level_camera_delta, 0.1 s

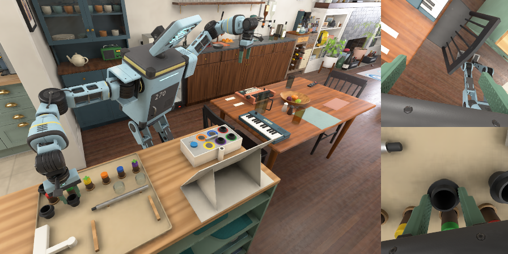R -483 703 472, 0 100 0, -77 0 -64, 41. L 365 367 1306, 0 100 0, -59 0 -81, 110. Base. Camera 756, 1 58 81, 100 -1 0

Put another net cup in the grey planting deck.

R500500500500500500460 L500500500 B500500500
